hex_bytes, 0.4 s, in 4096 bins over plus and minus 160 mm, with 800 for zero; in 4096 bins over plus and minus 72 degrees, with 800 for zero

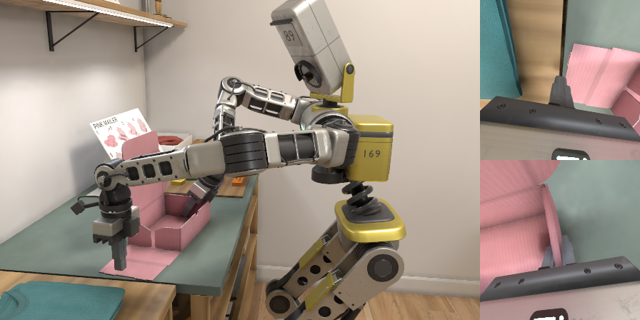R -161 477 1216, -53 83 15, 27 0 96, 9. L -264 459 846, 1 100 0, 30 0 95, 0. Base. Camera 499, 0 25 97, 100 -1 0

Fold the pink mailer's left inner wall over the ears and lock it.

800800800800800800FFF7FF7D88A18088047DCFF1800800800
